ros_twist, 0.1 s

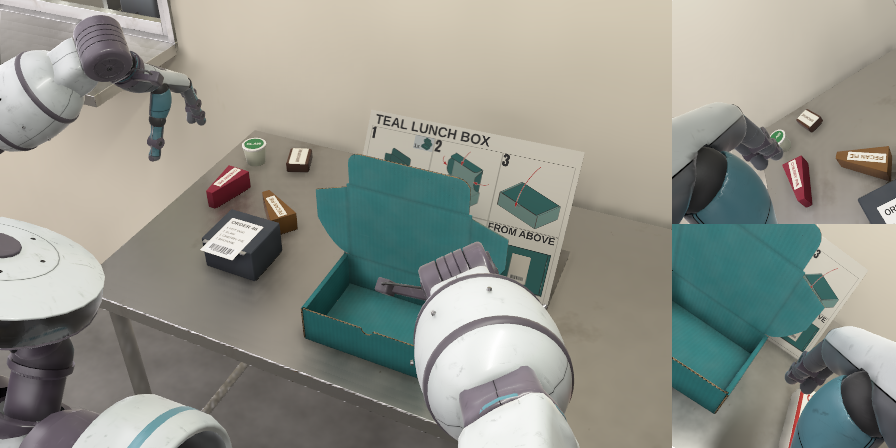R 539 -424 187, 0 0 -100, 100 0 0, 119, tips 21 -14 152, 30 130 154, 6 130 155. L 776 230 276, 0 0 -100, -100 0 0, 119, tips 22 14 152, 30 -130 154, 6 -130 154. Base. Camera -241 -627 1023, 71 36 -61, 43 -90 -5

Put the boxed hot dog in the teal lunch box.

right_twist: {linear: {x: 0.000, y: 0.000, z: 0.000}, angular: {x: 0.00, y: 0.00, z: 0.00}}
right_gripper: {position: 0.119}
right_thumb: {thumb_x: 0.000, thumb_y: 0.000, thumb_z: 0.000}
right_index: {index_x: 0.000, index_y: 0.000, index_z: 0.000}
right_middle: {middle_x: 0.000, middle_y: 0.000, middle_z: 0.000}
left_twist: {linear: {x: 0.000, y: 0.000, z: 0.000}, angular: {x: 0.00, y: 0.00, z: 0.00}}
left_gripper: {position: 0.119}
left_thumb: {thumb_x: 0.000, thumb_y: 0.000, thumb_z: 0.000}
left_index: {index_x: 0.000, index_y: 0.000, index_z: 0.000}
left_middle: {middle_x: 0.000, middle_y: 0.000, middle_z: 0.000}
cmd_vel: {linear: {x: 0.042, y: 0.036}, angular: {z: -0.40}}
